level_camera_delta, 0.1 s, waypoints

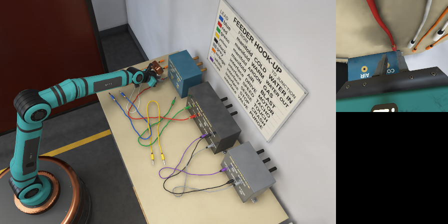R -14 1314 1056, 64 64 42, -55 0 84, 26. Camera 1352, 2 85 53, 100 -3 0

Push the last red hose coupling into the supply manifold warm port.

R501522513501500500500
